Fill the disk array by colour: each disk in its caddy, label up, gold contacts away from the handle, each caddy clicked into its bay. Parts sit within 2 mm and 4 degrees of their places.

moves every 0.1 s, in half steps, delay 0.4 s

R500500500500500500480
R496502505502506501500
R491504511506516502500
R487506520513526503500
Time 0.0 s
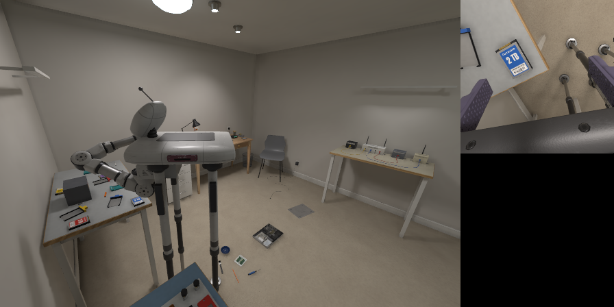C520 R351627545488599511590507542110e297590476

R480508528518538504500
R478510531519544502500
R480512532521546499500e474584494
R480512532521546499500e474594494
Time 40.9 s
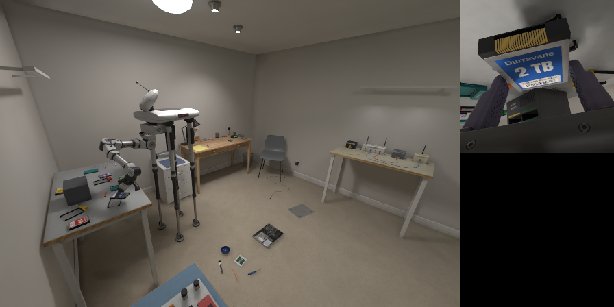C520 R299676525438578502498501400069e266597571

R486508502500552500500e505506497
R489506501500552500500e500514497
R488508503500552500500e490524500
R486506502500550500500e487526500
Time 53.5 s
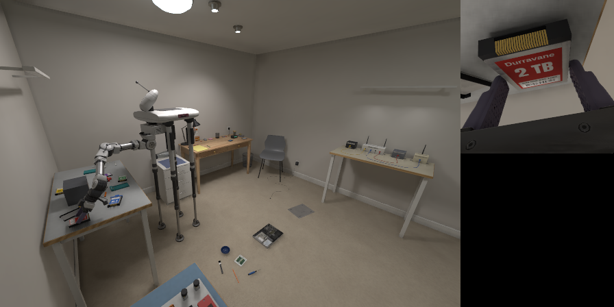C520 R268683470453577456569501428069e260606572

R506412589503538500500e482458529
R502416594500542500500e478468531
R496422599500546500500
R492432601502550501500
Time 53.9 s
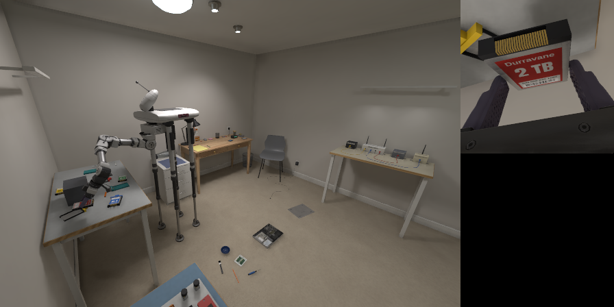C520 R269663485446577466553500415069e257592578

R484444600502554501500
R479458598502554501500
R477468594500554500500
R475474593500554500500
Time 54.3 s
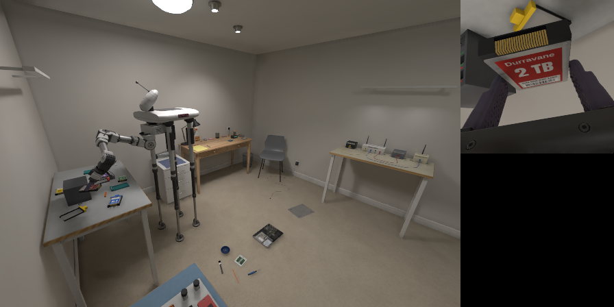C520 R269646505438577485523499403069e253582585

R475480590502554501500
R472486587503554500500
R471488584501554498500
R470492583500554500500
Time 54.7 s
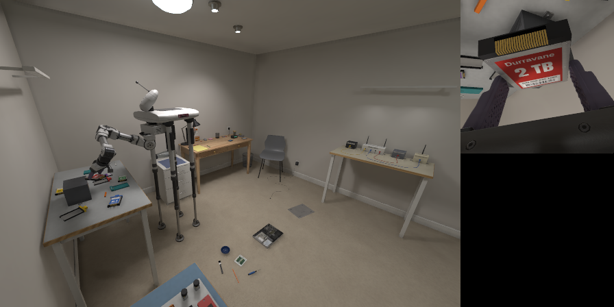C520 R264638526437577510483499401069e250575592

R470496583502554501500
R469498580502554501500
R469502578500554500500
R468508576500554500500
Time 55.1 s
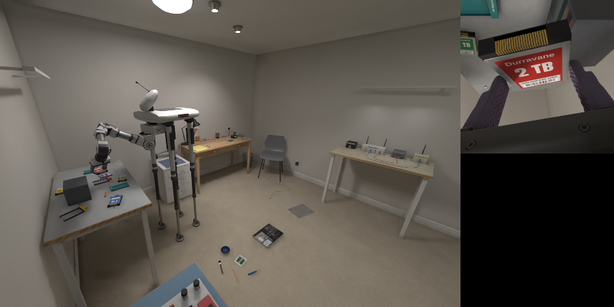C520 R258635545446577534446499416069e245572600

R466512575500554500500
R465516569500552500500
R463520565500552500500
R460528563501552498500
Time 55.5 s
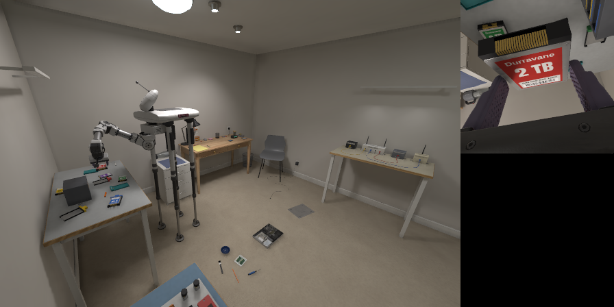C520 R251635563464577552417499444069e239570612

R457536560503552500500
R455544556502552501500
R451550553500552500500
R446558549500550500500
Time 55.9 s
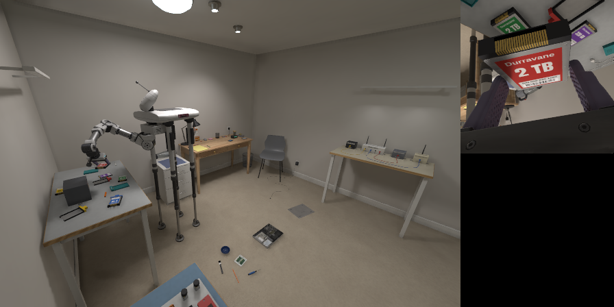C520 R244640578487578562402499481069e233570625

R444568545500550500500
R442578538499550502500
R438586533499548502500
R439586526500544500500
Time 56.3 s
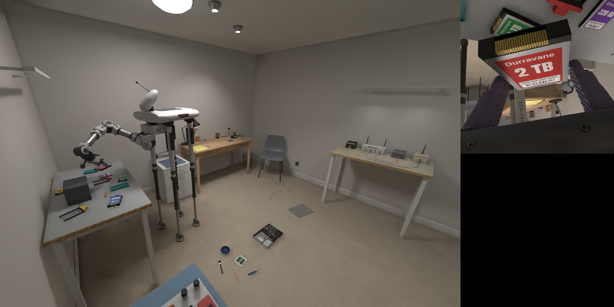C520 R233650590513577562402499521069e227574638

R445580518500536500500
R457564512500526503500
R474542507500516503500
R486522502500510500500
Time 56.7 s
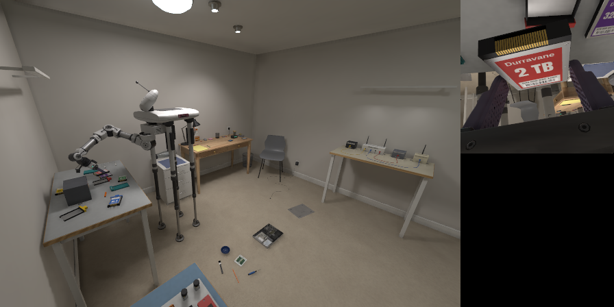C520 R220668599534577553417499555069e222585648

R494508501
R497502500500500500500
R500498500
hold
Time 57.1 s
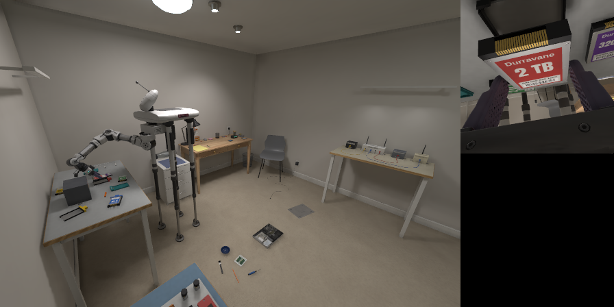C520 R212680601543578546428498570069e219596650

hold
R501512498
R503524500
R503526500
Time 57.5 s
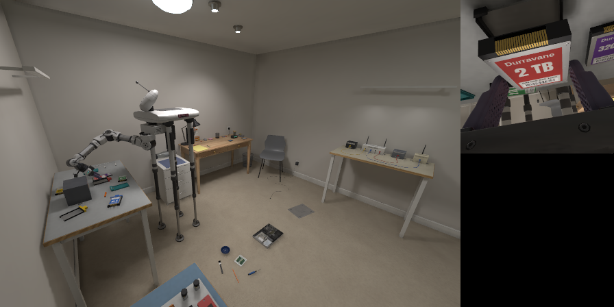C520 R212681601543578546429499570069e219597650

R501520498499500502500
R500516500
R500514500
R500510500
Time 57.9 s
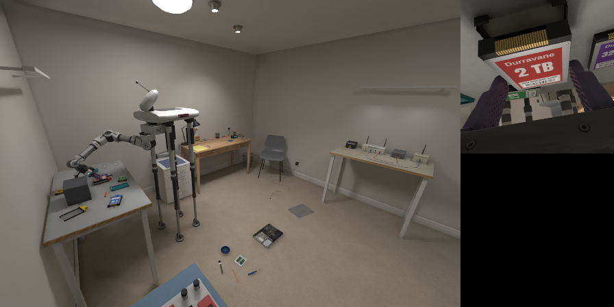C520 R212684601544577546429499570069e219598649

R500506500
hold
hold
R500500500500500500517
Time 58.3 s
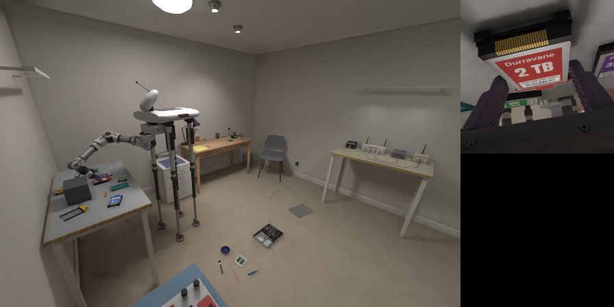C520 R212688601543578545429499570069e218601649

hold
hold
hold
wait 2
R500496500
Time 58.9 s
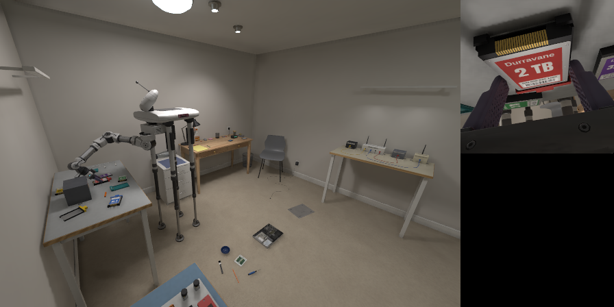C520 R212689601543578546429498570069e218601649

R502476501
R506452502500496500500
R522430507500480500500
R538418513499464502500
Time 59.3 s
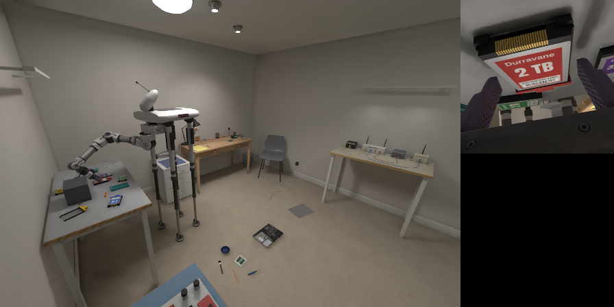C520 R212689601543578545429498570086e218601649

R549416516499454502500
R553422517500450500500
R554440515498450499500
R553458517498450499500e511476519
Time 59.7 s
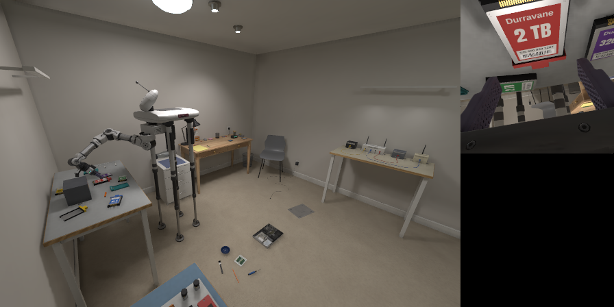C520 R215677602538578549422498562086e219594650

R554482515498450499500e503494515
R553502514498450499500e502496501
R553520511500450500500
R554534509497450500500
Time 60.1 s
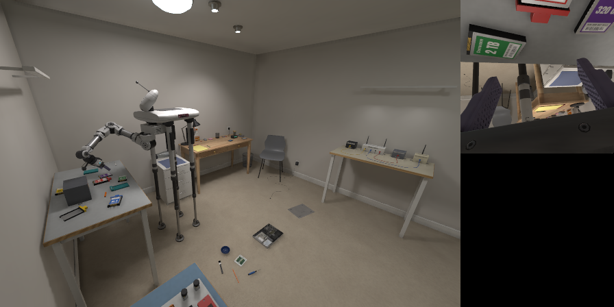C520 R227662606517579559404499529086e225579653

R553548511498450499500
R553556511498452499500
R549558509498456499500
R541554507497462498500
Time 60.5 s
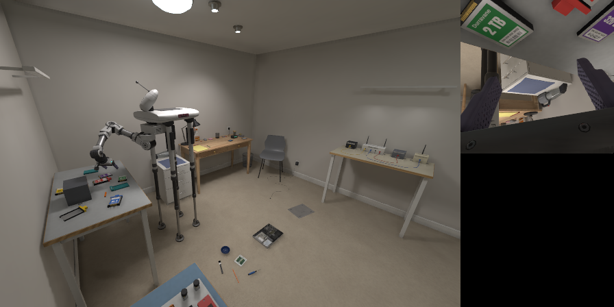C520 R239663608493580560400499491086e225578654

R529540505498472499500
R520526503498484499500
R512512502498492499500
hold
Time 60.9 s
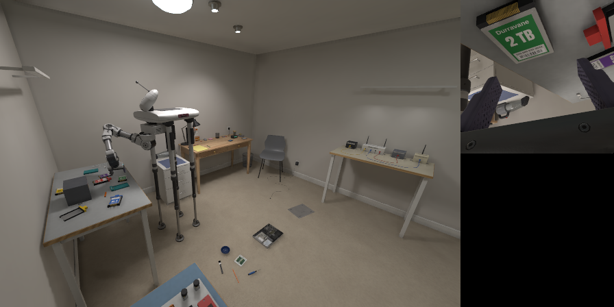C520 R250675611474580553410500456086e223583647

hold
hold
R492514507500502500504
R488528516
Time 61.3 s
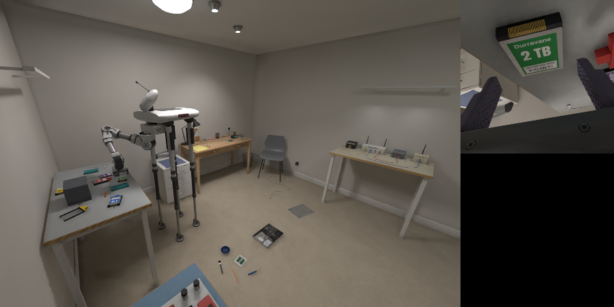C520 R254680611468581549416500446086e222586642

R485534522
R485536522
R489528517503500500500
R493518512
R496508505500500500500
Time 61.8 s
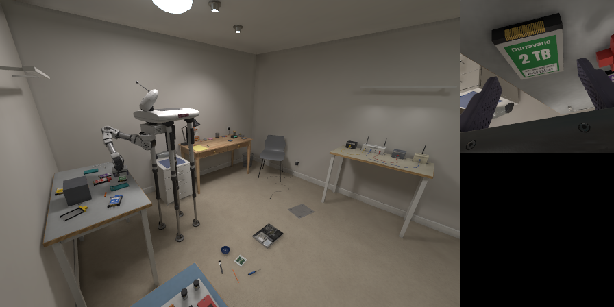C520 R252683613469581549415500447086e221588644

R499502502
R500500500
hold
R500500500500500500460
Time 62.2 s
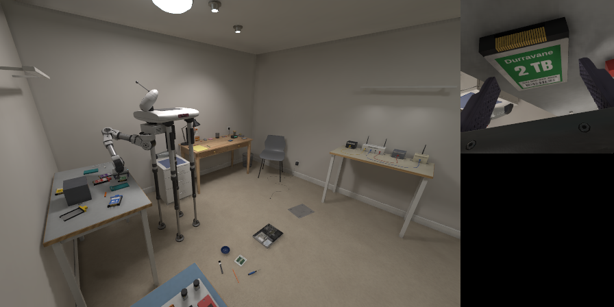C520 R250689617469581550415501447090e220591645

R500500500500500500460
R500500500500500500460
R500500500500500500460
R500500500500500500460
R500500500500500500490
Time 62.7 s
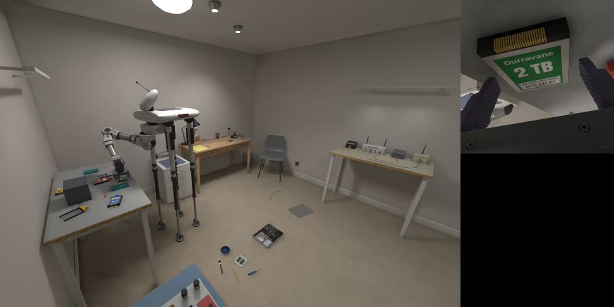C520 R250689617469581550415500447090e220591646

R500496500500500500490
R500480500500500500490
R500460500
R500456500
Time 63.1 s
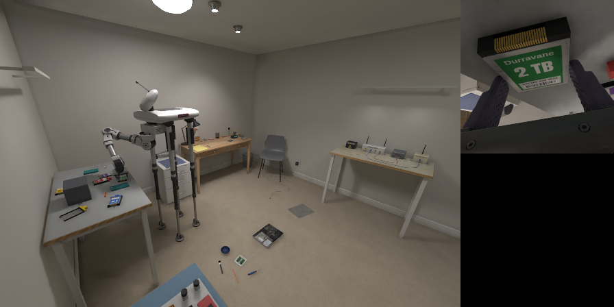C520 R250689617469581550415501447069e220591646

R502464501
R500480500
hold
hold
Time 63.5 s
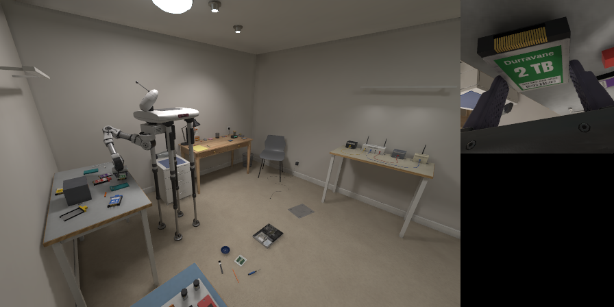C520 R250684617469581550415500447069e221588647

hold
B502498496
B506491484
B512481467
B517472453
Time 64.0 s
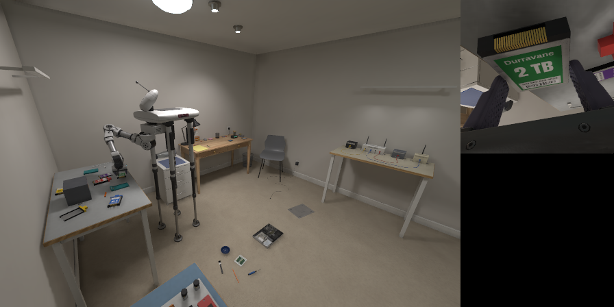C520 R250680617469581550415501447069e222584649

B520467445
B521466443
B519469447
B515475458
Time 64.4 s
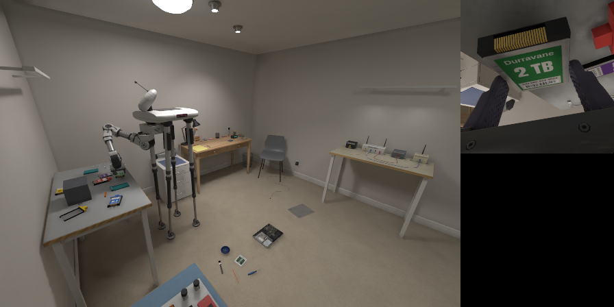C520 R242680621471581552413500451069e216584655

B510484473
hold
hold
hold
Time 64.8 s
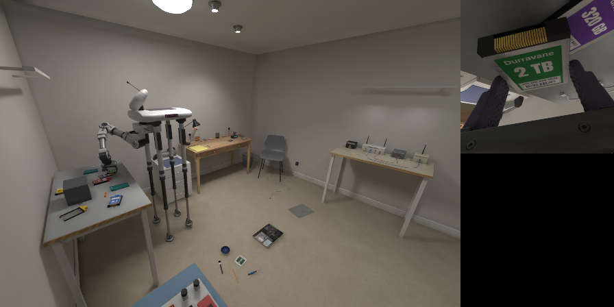C520 R213680641481581556406501466069e193584678

hold
hold
hold
hold
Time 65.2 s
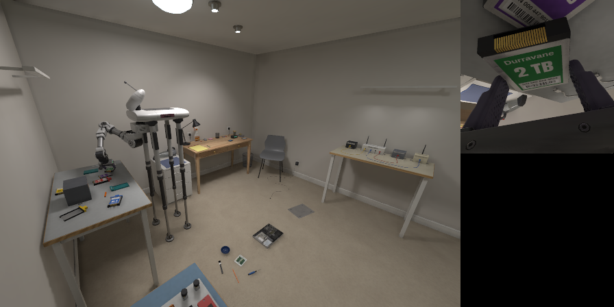C520 R205680647483581556404501471069e188584685

R498496493500512500500
R491494485500524500500
R487492477500536500500
R484492472500546500500
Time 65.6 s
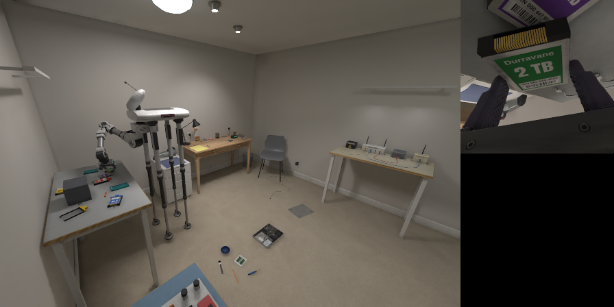C520 R206680647483581557404501471069e188584685

R482492468500552500500
R482492465500552500500
R482492465500552500500
R482492465500554500500
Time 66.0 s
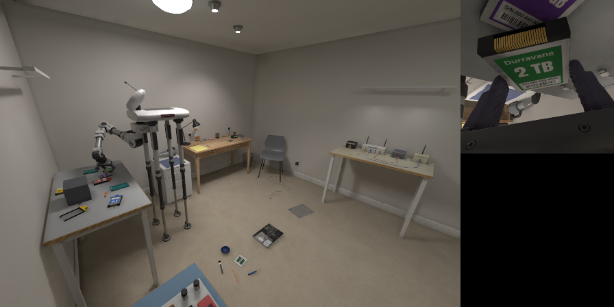C520 R204679644493581559401500487069e187585684

R482494465499554502500
R480494464499552502500
R480496464500552500500
R480496461500554500500
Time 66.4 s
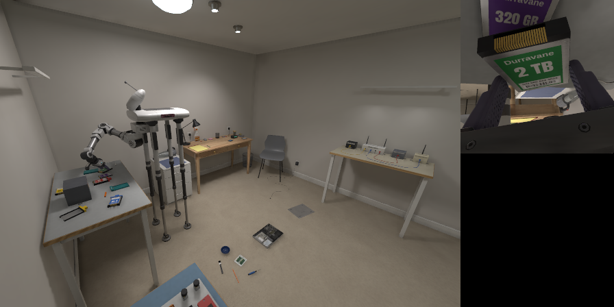C520 R200678637516581557404500527069e186588683

R480498461500554500500
R479498463500552500500
R479500463500552500500
R478500460500554500500
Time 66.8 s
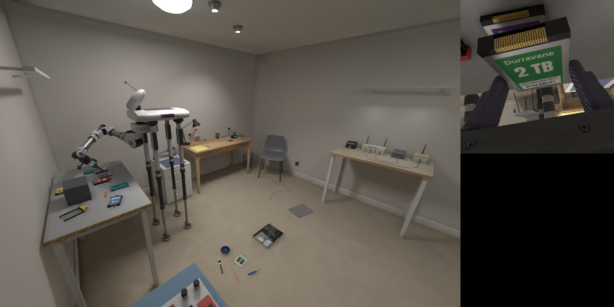C520 R196677629537581545423500563069e185590683

R477500459500554500500
R475502460500552500500
R475504460500552500500
R474504459500554500500
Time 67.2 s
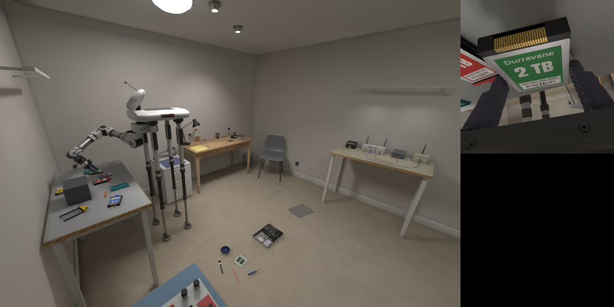C520 R191677620552581527454500589069e185593684

R474504459499554502500
R473504460499554502500
R471506459500552500500
R470508461500552500500
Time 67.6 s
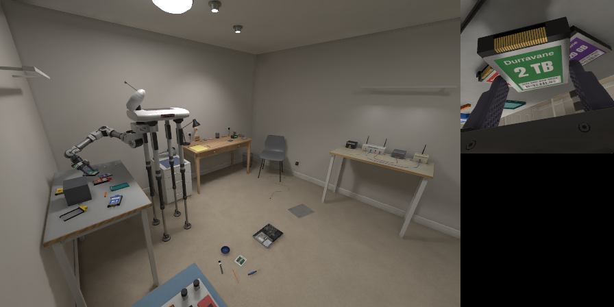C520 R186677611558581504493500600069e185595686

R471508462500552500500
R470506464500550500500
R473508466499546502500
R475508470499542502500
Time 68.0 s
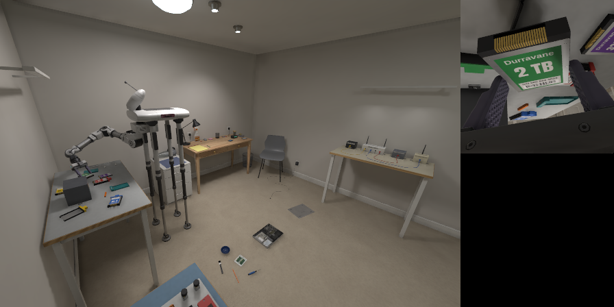C520 R180679602554582480534500594069e185596689

R481504479500530500500
R487502487500520500500
hold
hold
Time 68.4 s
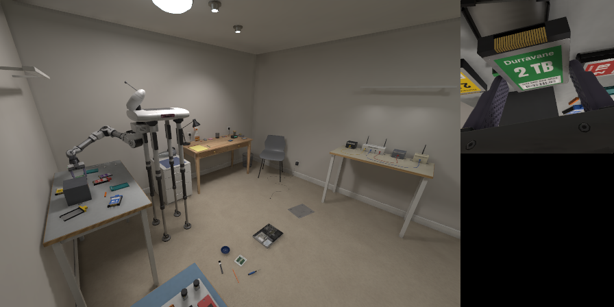C520 R173681594543582462566501575069e186595690

hold
hold
hold
hold
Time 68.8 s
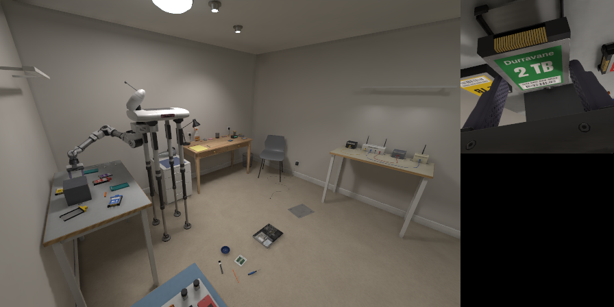C520 R170682591535582455578501563069e186594690

R503500500
hold
R500498500
hold
R500500500
R498510499498502499500
R497522500
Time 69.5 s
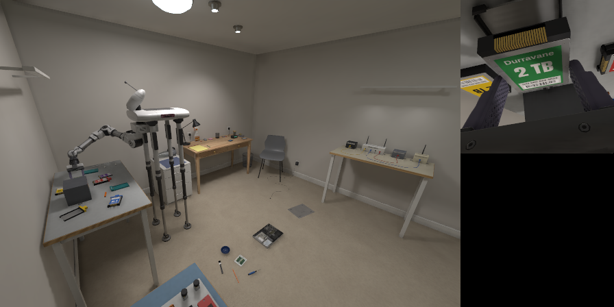C520 R171682591535582455578501563069e186594690

R497524500
R498520499
R500516500
R499512502
R499508502
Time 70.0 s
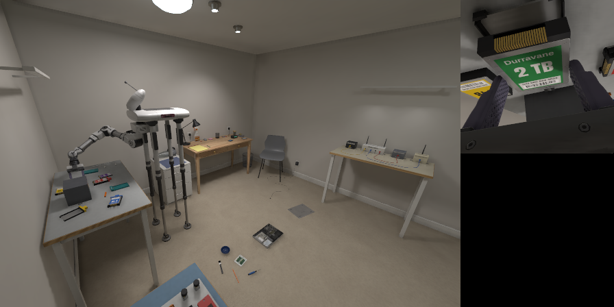C520 R171684591535581454578501562069e186596690

R500506500
hold
R500500500
hold
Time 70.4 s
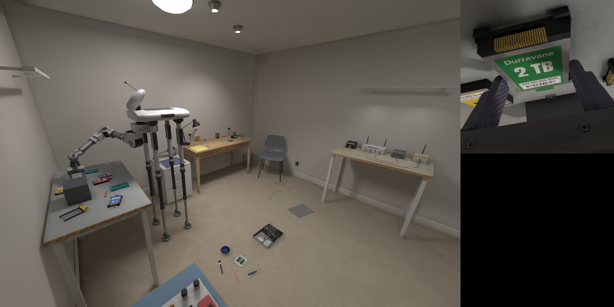C520 R170688591535581454578501562069e185598690

hold
R500500500500500500523
hold
hold
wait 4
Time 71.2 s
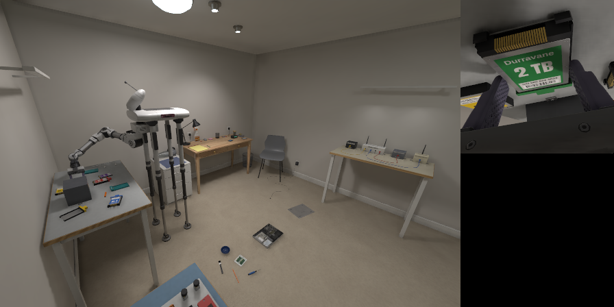C520 R170689591535582454578501562069e185599689

hold
R502498497505500504500
R507496491514500511500e500464472
R514496483525500520500e501440447
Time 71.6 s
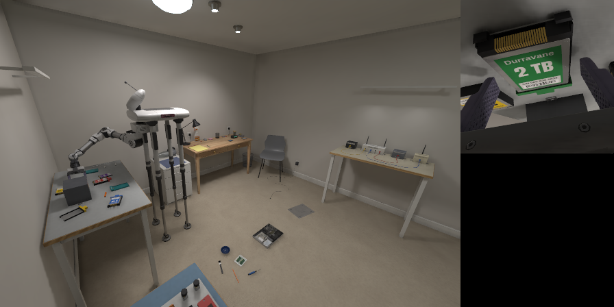C520 R170689591535581454578501562092e185599689

R519496479536500526500e504428421
R520498475542500531500e507430404
R521500473542500534500e509444395
R521504473542500534500e509466395
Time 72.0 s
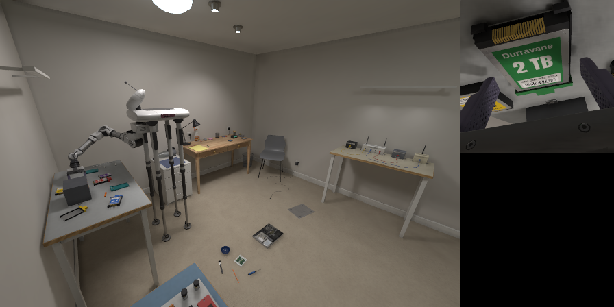C520 R171689589530586460578501562092e185595687

R520508475544500532500e506490395
R517512478539500528500e505508407
R515512481530500524500e504516424
R511510486523500519500e502522443
